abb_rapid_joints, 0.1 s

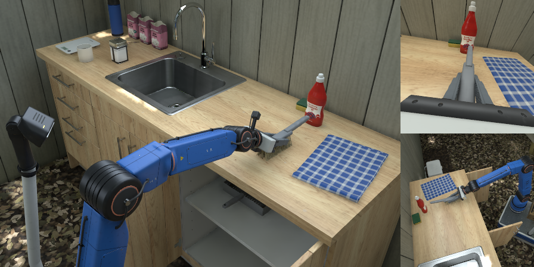R joints -48 11 94 -18 11 19, 878 576 948, 65 63 -43, 70 -72 1, 36. Camera 633 -709 1824, -4 83 -55, 100 4 -1
MoveAbsJ [-47.8,11.4,93.7,-18.2,10.9,19.1], vmax, fine, tool0;
g_MoveTo 35.6;

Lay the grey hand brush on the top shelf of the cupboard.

MoveAbsJ [-47.8,11.5,93.5,-17.3,11.1,18.4], vmax, fine, tool0;
g_MoveTo 0.0;
